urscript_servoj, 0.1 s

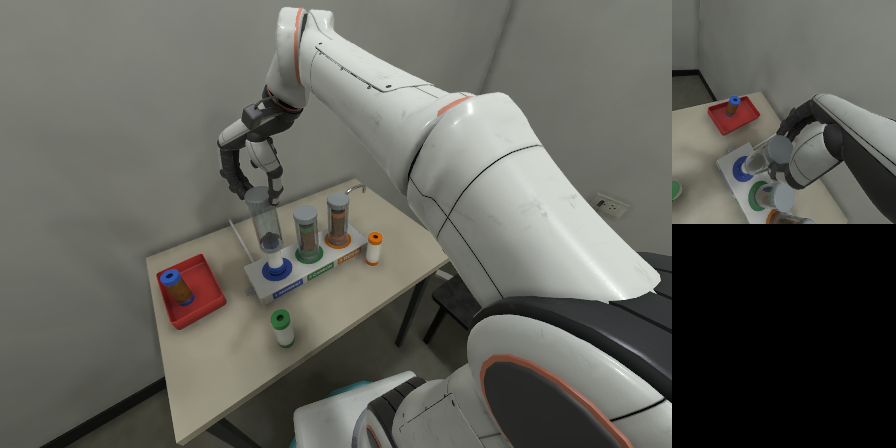R joints -9 -12 97 1 80 -64, 496 168 297, -1 0 -100, 68 73 -1, 52, tips 22 29 176, 34 102 178, 9 102 178, -14 60 80, -31 60 73. Torso joints 315. Camera 21 133 609, 72 -21 -67, -28 -96 0
servoj([-0.1535, -0.2161, 1.6860, 0.0173, 1.3916, -1.1251])
rq_move(158)
set_thumb([0.022, 0.029, 0.176])
set_index([0.034, 0.102, 0.178])
set_middle([0.009, 0.102, 0.178])
set_ring([-0.014, 0.060, 0.080])
set_little([-0.031, 0.060, 0.073])
set_torso([0.315])

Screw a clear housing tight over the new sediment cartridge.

servoj([-0.1519, -0.2332, 1.7962, 0.0736, 1.2846, -1.1318])
rq_move(185)
set_thumb([0.025, 0.069, 0.165])
set_index([0.032, 0.082, 0.173])
set_middle([0.009, 0.082, 0.171])
set_ring([-0.015, 0.061, 0.079])
